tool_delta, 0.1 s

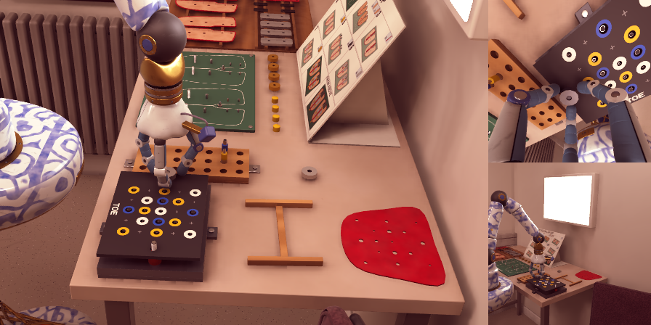R -105 640 859, 0 100 0, -92 0 -40, 35, tips 0 -26 146, 24 8 146, -20 15 146. Base. Camera 702, 3 58 81, 100 -4 0

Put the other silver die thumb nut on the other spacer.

R500500500500500500508t500497501i502505501m496500501 B500500500
